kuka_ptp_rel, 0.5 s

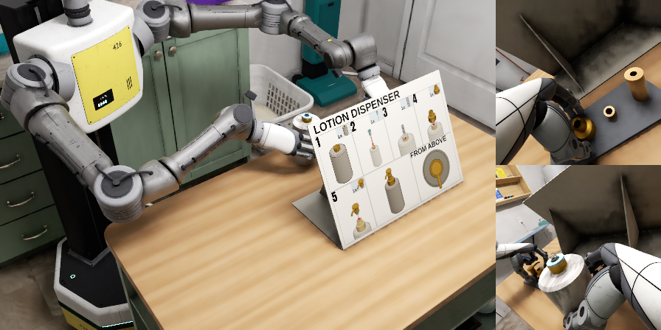R joints 67 28 -58 98 -152 52 -61, 651 177 70, 14 84 -53, 99 -16 0, 69, tips 12 9 134, 25 93 136, 7 94 135, -11 91 132. L joints 64 63 -59 84 78 -54 11, 783 362 37, 0 1 -100, -92 40 0, 48, tips 13 -19 134, 25 -83 135, 6 -84 135, -11 -43 71. Torso joints 625. Base. Camera 1150 -859 906, -43 65 -63, 84 54 -2

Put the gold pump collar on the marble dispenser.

R: GRIP(54.6)
R: SET_ring({ring_x 0.0, ring_y 1.0, ring_z -0.1})
L: PTP_REL {A1 -0.78, A2 -0.21, A3 -0.18, A4 0.30, A5 -1.18, A6 0.89, A7 0.49}
L: GRIP(48.6)
